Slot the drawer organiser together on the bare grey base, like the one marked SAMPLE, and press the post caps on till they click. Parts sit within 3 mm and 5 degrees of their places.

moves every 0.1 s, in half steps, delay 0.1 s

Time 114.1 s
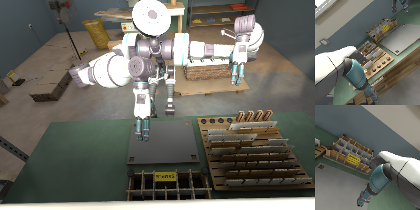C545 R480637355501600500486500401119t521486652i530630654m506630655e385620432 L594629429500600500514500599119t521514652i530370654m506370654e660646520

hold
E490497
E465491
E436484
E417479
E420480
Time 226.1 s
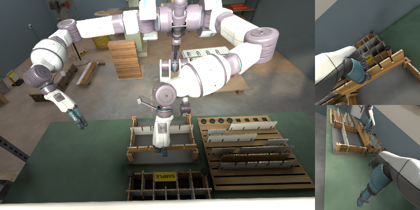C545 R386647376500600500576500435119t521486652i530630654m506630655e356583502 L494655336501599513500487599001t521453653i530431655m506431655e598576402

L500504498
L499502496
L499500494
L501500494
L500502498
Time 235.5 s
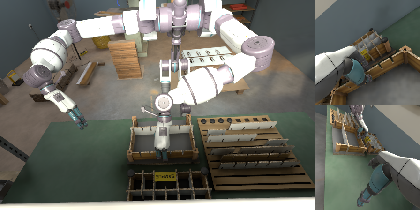C545 R385647376500600500576500435119t521486652i530630654m506630655e356583502 L494674339499600495499505600014t521460654i530425654m505425655e599585403

L513436498e518462503
L529424499e533452508
L568440492t500499500e564460516
L605474490m500501500e591478524
L624494486e602490532
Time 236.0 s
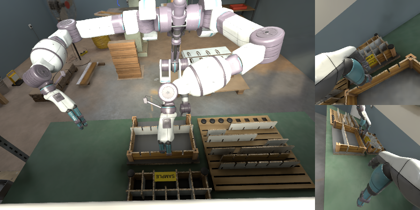C545 R385647376500600500576500435119t521486652i530630654m506630655e356583502 L501659338499600494499506600014t521460654i530425654m505425655e607576404

L625494484e601490538
L624498486e596494542
L622504489e594498545
L620498487e587494548
L622500487e583496549
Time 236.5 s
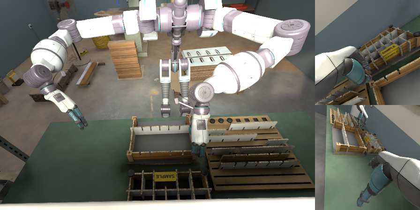C545 R385647376500600500576500435119t521486652i530630654m506630655e356583502 L538658334499600495499505600013t521459654i530425654m505425655e639574417

L624502486e576498550
L624502486e574500554
L622494485e569496555
L622500487e564500554
L622502487e558500553
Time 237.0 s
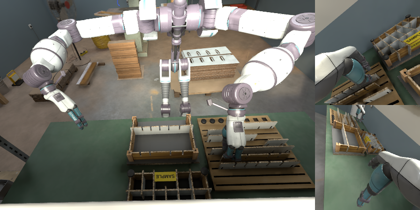C545 R385646376500600500576500435119t521486652i530630654m506630655e356583502 L568658330499600495499505600013t521459654i530425654m505425655e656573428

L622498487e552498552
L620506489e546502549
L612512489
L583530490
L552550493
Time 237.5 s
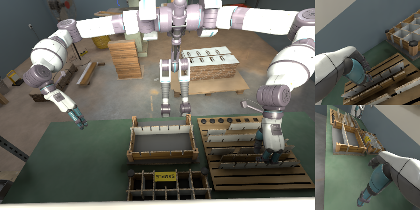C545 R385647376500600500576500435119t521486652i530630654m506630655e356583502 L600659326499600495499505600013t521459654i530425654m505425655e670574442

L523550496500500498500
L506538499
L500520500e497502495
hold
hold
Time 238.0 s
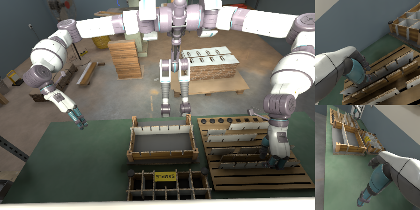C545 R385647376500600500576500435119t521486652i530630654m506630655e356583502 L607670325499600495499505600013t521459654i530425654m505425655e671578443

hold
L498516500
L498530498
L500536498
L500528500t500497500i499501501m500502500
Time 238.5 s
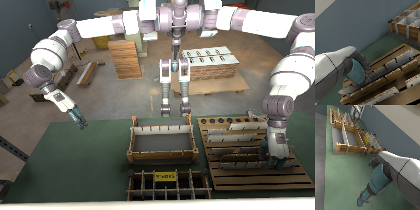C545 R385647376500600500576500435119t521486652i530630654m506630655e356583502 L607673325500600495499505600013t521459654i530425654m505425655e670581442

L500518502t500494500i499504501m500506500
Lt500494500i500505500
Lt500494499i500508499m500506499
L498496500t500499499i500507499m500501499
L500480500i500504500
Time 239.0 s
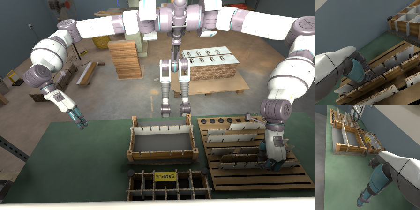C545 R385646376500600500576500435119t521486652i530630654m506630655e356583502 L607676325500600495499505600003t521454654i530430655m505430655e670582442

L500458500t501494498i500502499m501502499e505476507
L500426500t501488497i500504498m501504499e506462509
L496400501t502485496i500506497m500505499e510454514
L479394506t501487496m500505498e505454509
L453402512i499508497e498458502
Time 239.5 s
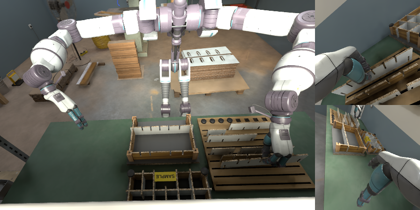C545 R385647376500600500576500435119t521486652i530630654m506630655e356583502 L607659325499600495499505600001t522453653i530431655m506431655e672573444

L419436520e483470483
L389476529e469484466
L375494530e461492456
L375496531e455492453
L376502533e450494450
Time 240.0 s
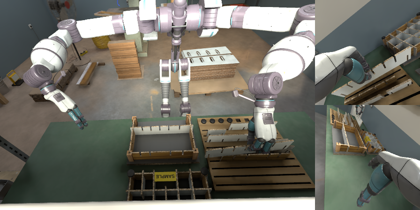C545 R385647376500600500576500435119t521486652i530630654m506630655e356583502 L581647332500600495499505600001t521453653i529431655m506432654e663568436

L374500532e442494447
L376502535e438498446
L376500533e431496445
L375498531e426494446
L374500532e420496447
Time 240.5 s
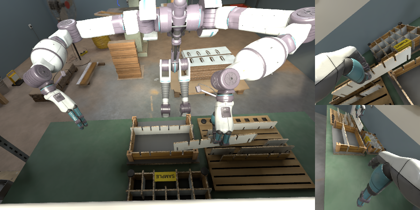C545 R385647376500600500576500435119t521486652i530630654m506630655e356583502 L551648341500600495499505600001t521453653i529431655m506432654e650567424

L376500533e416498448
L376500533e413498452
L376502533e408500455
L381500532e404502458
L395510530e413508466
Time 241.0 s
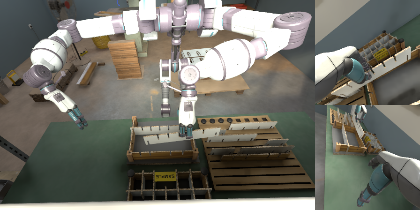C545 R385646376500600500576500435119t521486652i530630654m506630655e356583502 L517647350500600495499505600001t521453653i529431655m506432654e625566411

L415514523e427510475
L445516513500502502500e452510485
L472526509
L491514503500500502500
L500504500
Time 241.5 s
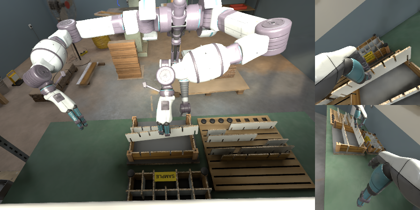C545 R385647376500600500576500435119t521486652i530630654m506630655e356583502 L497653356500600495500505600001t521453653i529431655m506432654e608570405

hold
hold
L504500503497506508500
L506502503494510513500
L506506503494508509500
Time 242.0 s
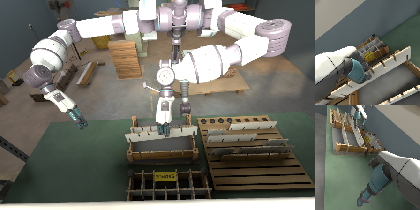C545 R385647376500600500576500435119t521486652i530630654m506630655e356583502 L497653356496600494502506600001t521453653i529431655m506432654e612572406

L504506501
Lt500489497i500508497m500505498
hold
hold
hold
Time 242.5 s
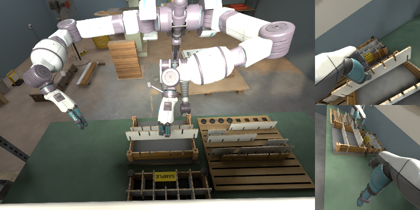C545 R385647376500600500576500435119t521486652i530630654m506630655e356583502 L498654356493599492504508600001t521453653i529431655m505432654e613573406

hold
hold
hold
hold
hold
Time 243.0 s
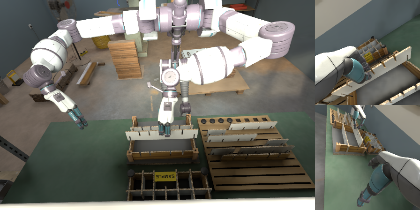C545 R385647376500600500576500435119t521486652i530630654m506630655e356583502 L498654356493599492504508600001t521453653i529431655m505432654e613573406

L500498500504498501500
L500500500506498501500
L498504500
L498510498502500500500
L500518498e496506497
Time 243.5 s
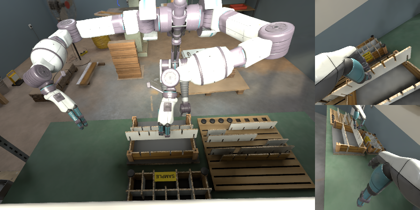C545 R385647376500600500576500435119t521486652i530630654m506630655e356583502 L497655356493600495503505600001t521453653i529431655m505432654e613573406

L500526500e496508497
L500528500
L500528500
L502528500
L500524500
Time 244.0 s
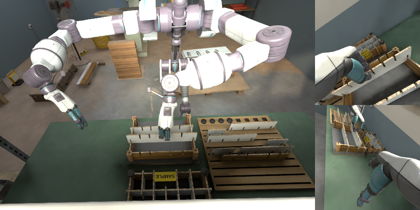C545 R385647376500600500576500435119t521486652i530630654m506630655e356583502 L498663356493600495503505600001t521453653i529431655m505432655e612578405

L500518500
L500516500
L500508500
hold
hold
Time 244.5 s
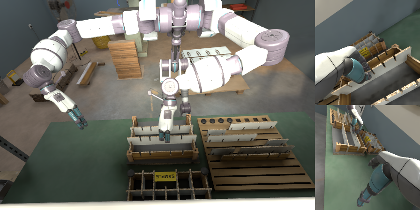C545 R385647376500600500576500435119t521486652i530630654m506630655e356583502 L498666356493600495503505600001t521453653i529431655m505432654e612580405

L500514500e496502499
L500526500
L500530500
L502528500i500507497m501506497
L500520500
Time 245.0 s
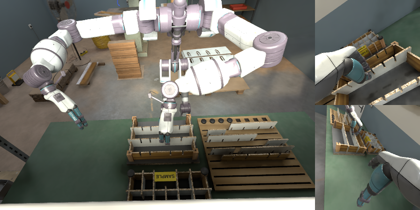C545 R385647376500600500576500435119t521486652i530630654m506630655e356583502 L498671356493600495503505600001t521453653i529431655m505432654e611582405

L500512500
L500506502
hold
hold
hold
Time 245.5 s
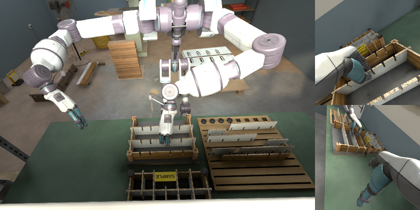C545 R385647376500600500576500435119t521486652i530630654m506630655e356583502 L498673356493600495503505600001t521453653i530431654m506432654e611584405

Lt500494498i500503499m500503498
Lt500499500i500500501m500501500
Lt500501500i500499500m500499500
Lt500501500
Lt500501500i500499499m500499500
Lt500501500i500499500m500499500
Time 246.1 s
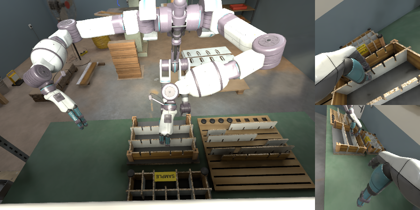C545 R385647376500600500576500435119t521486652i530630654m506630655e356583502 L498673356493600495503505600004t521455654i530430655m506431654e611585405

Lt500505500i500495500m500494500
Lt500505499i500495500
hold
Lt500501500i500499500
L500490500
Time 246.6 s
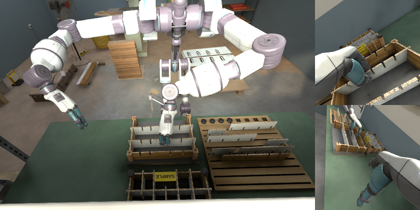C545 R385647376500600500576500435119t521486652i530630654m506630655e356583502 L498674356493600495503505600014t521460653i530424654m506425654e611585405

L500474500e500478500
L507452497e508464501
L517432497e521454506
L544436492e544458516
L582456484500498498500e572468527
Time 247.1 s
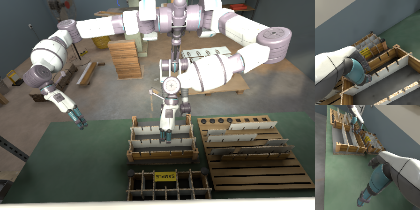C545 R385647376500600500576500435119t521486652i530630654m506630655e356583502 L502661355493600495503505600014t521460653i530425654m506425654e616576407

L611482479t500499500i500501500m500501500e589482536
L620498479e592492541
L618496476500498498500e586490544
L616500478e581494547
L614498478501500496500e577494548
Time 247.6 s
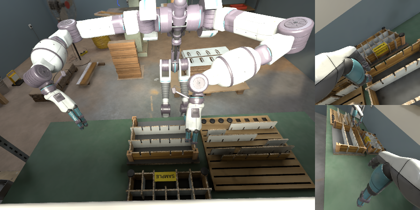C545 R386647376500600500576500435119t521486652i530630654m506630655e356583502 L530658350494600495502505600012t521459654i530426654m506426654e636573415

L616500478501498496500e574496550
L618502478e572498553
L618498476500498498500e567496555
L616498478e562494554
L615502480500498498500e559498555
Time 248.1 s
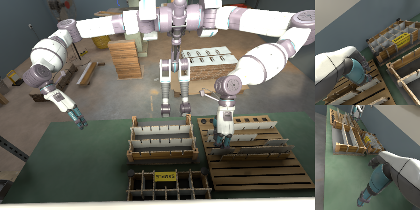C545 R385646376500600500576500435119t521486652i530630654m506630655e356583502 L561658343496600495501505600012t521459654i530426654m506426654e656571429

L616498478499498496500e553498554
L616498478e549498553
L613506480e541502546
L609508479500498498500e537504543
L591520482e525506531
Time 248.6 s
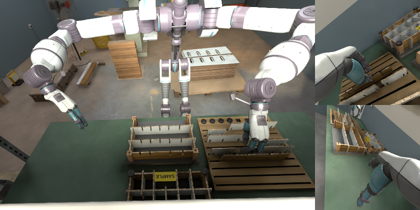C545 R385647376500600500576500435119t521486652i530630654m506630655e356583502 L592659337498600495500505600012t521459654i530426654m506426654e671571443

L563540489500500498500e512518514
L532546493e505522505
L511546498e500520498
L502528498
L500510500
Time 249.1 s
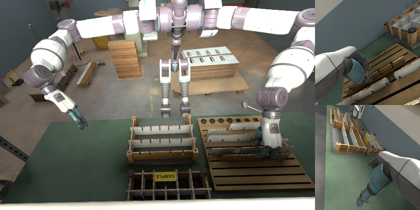C545 R385647376500600500576500435119t521486652i530630654m506630655e356583502 L604669334499600496500504600012t521459654i530426654m506426654e674576446

L500502502
hold
hold
L498516498
L498530498500498500500
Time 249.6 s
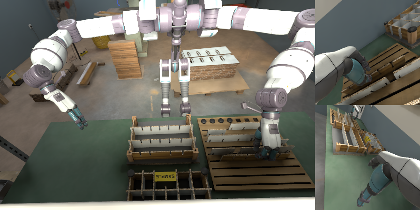C545 R385646376500600500576500435119t521486652i530630654m506630655e356583502 L604670334499600495500505600012t521459654i530426654m506426654e674576446

L500536500
L500530500t500497500m500502500
L500520500t500494500i500504500m500505500
Lm500505500
Lt500494500i500504500m500505500
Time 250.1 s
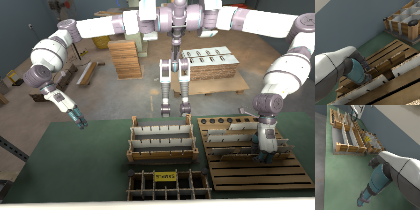C545 R385647376500600500576500435119t521486652i530630654m506630655e356583502 L604677334499600495499505600006t521455654i530427654m506429655e673580445

Lt500499500i500504501m500501500
Li500504500
Lt501495498i500501499m500502499
Lt501490497i500502498m500504499
Lt501486496i500505497m500505498
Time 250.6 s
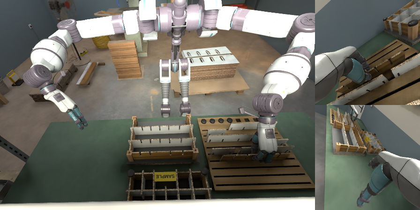C545 R385647376500600500576500435119t521486652i530630654m506630655e356583502 L604677334499600495499505600003t521454654i530430655m506430655e673580445

Lt501486496i500507498
L500496500t501487496
L500480500m501506497
L500458500i499507497e503476505
L500428500e508460512
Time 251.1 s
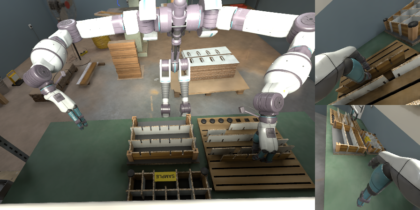C545 R385647376500600500576500435119t521486652i530630654m506630655e356583502 L604674334499600495499505600001t521452653i530430655m506430655e673579445

L496402501e509456516
L484392509500504500500e509454518
L471398517500508500500e504456513
L452434528502524498500
L437468533504540499500
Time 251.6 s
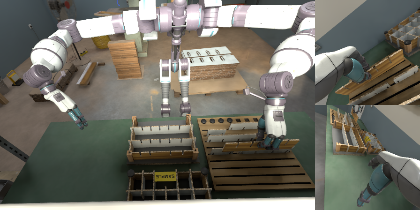C545 R385646376500600500576500435119t521486652i530630654m506630655e356583502 L599649337499600495504505600001t521452653i529430654m506431655e675568449

L437492533504546499500
L442498528504550499500
L446500527504552499500e492490490
L446500529504552499500e490490488
L446500529504550499500e487496483
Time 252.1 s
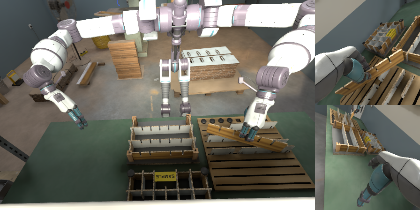C545 R385647376500600500576500435119t521486652i530630654m506630655e356583502 L582647347500600499551501586001t521452653i529430654m506431655e674565448

L446500529504550499500
L446502527504552499500
L444504529504552499500
L444502529504552499500
L446502529502552498500e473514467
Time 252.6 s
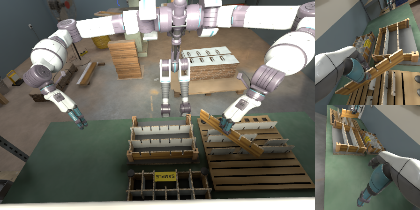C545 R385647376500600500576500435119t521486652i530630654m506630655e356583502 L569647355502600501582497557001t521452653i529430654m506431655e671567444

L446502529502550498500
L444502529503550496500
L444502529503552496500
L446502529501552496500e462514461
L446502531501550496500e458508460
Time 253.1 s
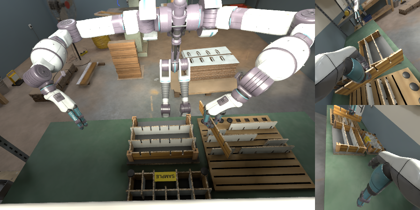C545 R385647376500600500576500435119t521486652i530630654m506630655e356583502 L553647364506600499600494507001t521452653i529430654m506431655e661572433

L446500531501550496500e454508459
L446498531501550496500e449508456
L446500531501550496500e449508458
L444502529501550496500e445508458
L446500529498550498500e442504459
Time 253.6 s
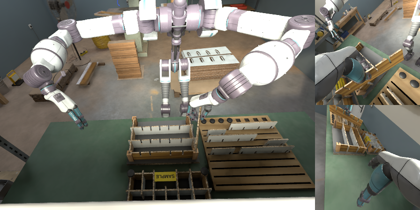C545 R385647376500600500576500435119t521486652i530630654m506630655e356583502 L540647371508600496593491465001t521452653i529430654m506431655e650574424

L446502531498550498500e442504461
L446498531498550498500e440502463
L446498531499550496500e437502464
L448500531499550496500e435500466
L448502531498550498500e435500468
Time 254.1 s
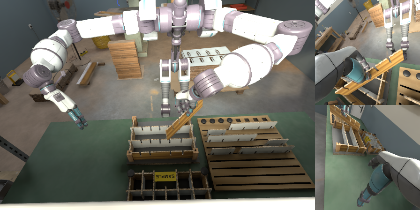C545 R385647376500600500576500435119t521486652i530630654m506630655e356583502 L525647380507599490562488423001t521452653i529430654m506431655e631575412

L448500531496550497500e436500472
L448498531496550497500e434498474
L446498531496550499500e431496476
L441502534498548500500e427500475
L436502537496546499500e425500476
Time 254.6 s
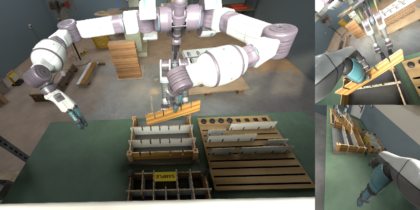C545 R385647376500600500576500435119t521486652i530630654m506630655e356583502 L512647388502599485524485404001t521452653i529430654m506431655e616574407

L432508539498536498500e426502481
L433512537498522500500e431504486
L450518528e455508492
L475522516500502500500
L493514507t500488496m500505498
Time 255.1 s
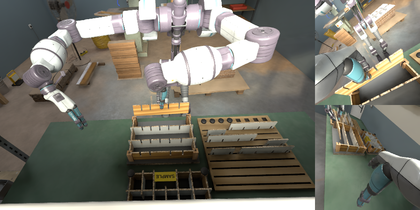C545 R385647376500600500576500435119t521486652i530630654m506630655e356583502 L496651397499599483501483401001t521452653i529430654m506431655e598575403

hold
hold
hold
L498506498498504500500
L499512496498508500500
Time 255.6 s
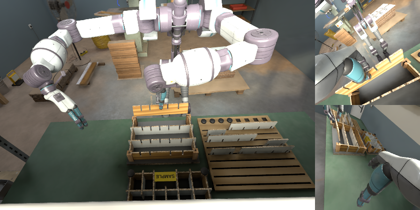C545 R385647376500600500576500435119t521486652i530630654m506630655e356583502 L495652397499599483501483401001t521452653i529430654m506431655e597577402

L499514496
L500512498
L500510500
L500506502
L499504504
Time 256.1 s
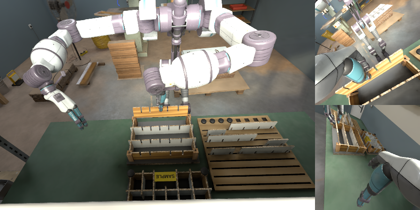C545 R385647376500600500576500435119t521486652i530630654m506630655e356583502 L495655397499598482498482402001t521452653i529430654m506431655e596579402

L499502506
L501502506
L501500504
L500502500
hold
